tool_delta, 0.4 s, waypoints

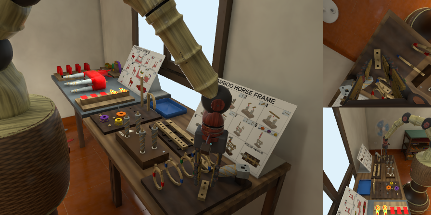R 153 522 593, -1 100 0, -94 -1 33, 36. Base. Camera 1320, 1 42 91, 100 -2 0

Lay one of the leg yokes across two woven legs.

R502501537 B500500500
